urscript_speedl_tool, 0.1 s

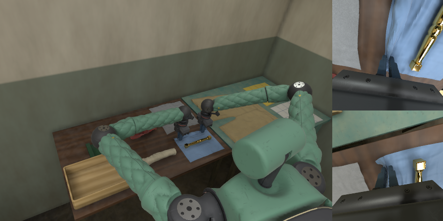R 323 1060 1158, 0 100 0, 48 1 -88, 8. L 168 1060 1073, 0 100 0, 48 0 -88, 8. Camera 1073, 5 62 79, 100 -7 0

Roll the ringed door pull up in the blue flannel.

speedl(in_tool([-0.006, 0.012, 0.000, 0.00, 0.00, 0.00]), a=5) # right
rq_move(248) # right
speedl(in_tool([0.003, 0.009, 0.000, 0.00, 0.00, 0.00]), a=5) # left
rq_move(248) # left
